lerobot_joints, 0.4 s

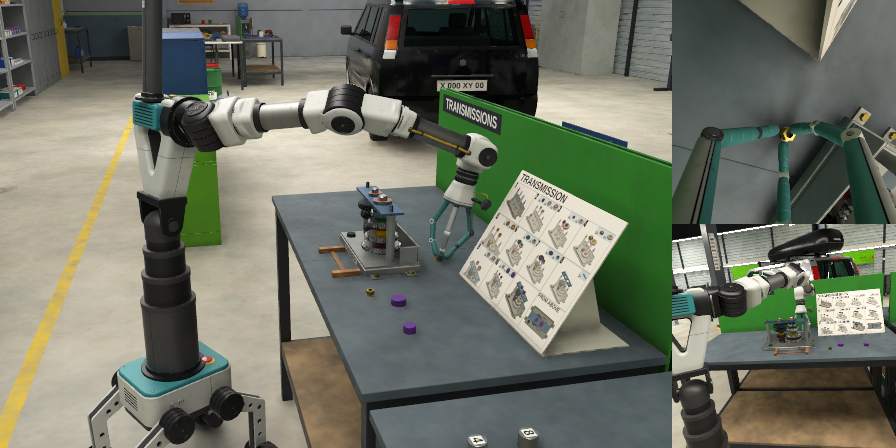R joints -55 118 12 45 -43 83 -6, 461 -671 17, -23 13 -97, -83 48 26, 18, tips 0 -14 197, 14 8 198, -15 8 199. Torso joints 284. Base. Camera -876 -1722 665, 64 70 -32, 74 -67 0
{"j1.pos": -55.1, "j2.pos": 118.3, "j3.pos": 11.7, "j4.pos": 45.3, "j5.pos": -42.7, "j6.pos": 82.5, "j7.pos": -5.8, "grip.pos": 11, "thumb_x.pos": 0.0, "thumb_y.pos": -14.0, "thumb_z.pos": 197.4, "index_x.pos": 13.5, "index_y.pos": 7.8, "index_z.pos": 197.8, "middle_x.pos": -15.2, "middle_y.pos": 8.1, "middle_z.pos": 198.8, "t1.pos": 284.1, "forward.pos": 0.0, "left.pos": 0.0, "turn_left.pos": 0.0}

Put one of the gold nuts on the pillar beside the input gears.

{"j1.pos": -45.0, "j2.pos": 114.5, "j3.pos": 9.0, "j4.pos": 53.7, "j5.pos": -49.3, "j6.pos": 78.2, "j7.pos": -1.5, "grip.pos": 11, "thumb_x.pos": 0.0, "thumb_y.pos": -14.1, "thumb_z.pos": 197.4, "index_x.pos": 14.4, "index_y.pos": 7.3, "index_z.pos": 198.3, "middle_x.pos": -15.2, "middle_y.pos": 7.8, "middle_z.pos": 198.8, "t1.pos": 284.1, "forward.pos": 0.0, "left.pos": 0.0, "turn_left.pos": 0.0}
